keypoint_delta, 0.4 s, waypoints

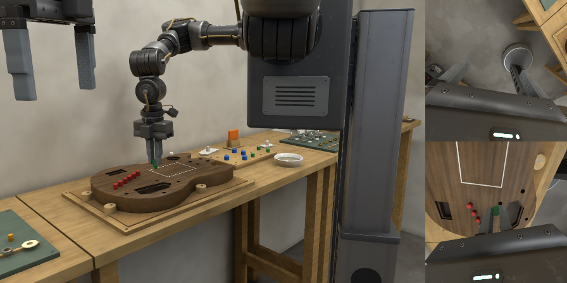R -176 320 1068, 0 100 0, 90 0 -43, 14. L -188 39 459, 0 100 0, 23 0 97, 110. Base. Camera 443, 0 24 97, 100 1 0

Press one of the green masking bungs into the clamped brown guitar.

R451500413507500497494501503 L500500500 B500500500
